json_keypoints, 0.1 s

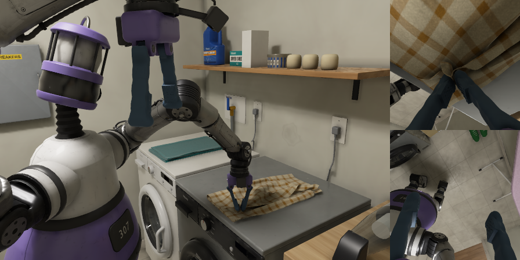R 409 -260 508, 0 0 -100, 0 -100 0, 100. L 460 318 29, 4 -15 -99, 97 26 0, 2. Camera 563 -624 582, -26 93 -26, 97 26 -3
{"right": {"points": [409.3, -260.0, 628.2, 409.3, -199.9, 508.3, 409.3, -319.9, 508.2]}, "left": {"points": [455.7, 336.6, 147.1, 471.0, 321.1, 28.6, 449.9, 315.3, 28.7]}}

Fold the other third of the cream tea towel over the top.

{"right": {"points": [409.4, -260.0, 628.2, 409.4, -200.0, 508.2, 409.4, -320.0, 508.1]}, "left": {"points": [456.8, 337.6, 148.1, 488.5, 326.5, 29.6, 434.5, 311.9, 29.7]}}
